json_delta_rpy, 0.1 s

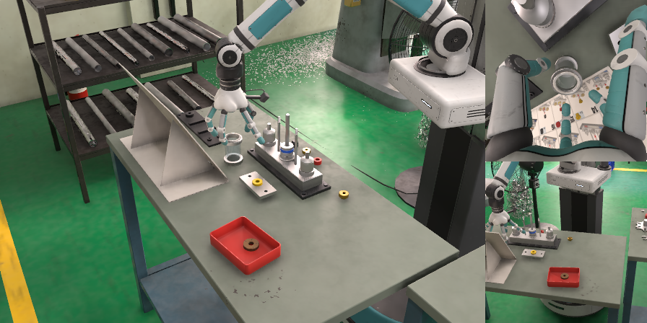R 675 -62 102, 0 0 -100, 95 31 0, 87, tips 0 -51 147, 110 -36 132, 30 42 147, -30 42 147, -111 -36 131. Base. Camera 906 1274 857, -16 -83 -54, -98 21 -3

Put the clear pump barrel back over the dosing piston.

{"arm": {"position": {"x": 0.2, "y": -0.3, "z": -5.9}, "grip": 0.42, "thumb": {"thumb_x": 0.0, "thumb_y": 3.1, "thumb_z": 0.0}, "middle": {"middle_x": -2.0, "middle_y": -2.9, "middle_z": 0.0}, "ring": {"ring_x": 2.1, "ring_y": -3.0, "ring_z": 0.0}}}
